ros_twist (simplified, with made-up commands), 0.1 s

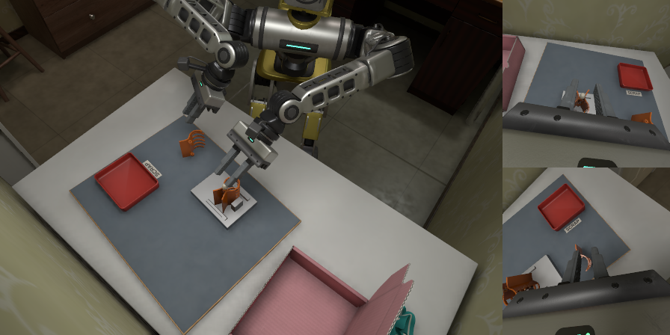R 438 -254 155, 27 -51 -82, -88 -47 0, 20. L 609 -118 171, 63 -53 -57, -64 -77 0, 30. Base. Camera 1003 -12 868, -52 -6 -85, -18 98 4

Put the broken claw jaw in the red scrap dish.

right_twist: {linear: {x: 0.000, y: 0.000, z: 0.000}, angular: {x: 0.00, y: 0.00, z: 0.00}}
right_gripper: {position: 0.020}
left_twist: {linear: {x: 0.002, y: 0.001, z: -0.063}, angular: {x: 0.00, y: 0.00, z: 0.00}}
left_gripper: {position: 0.030}
cmd_vel: {linear: {x: 0.000, y: 0.000}, angular: {z: 0.00}}
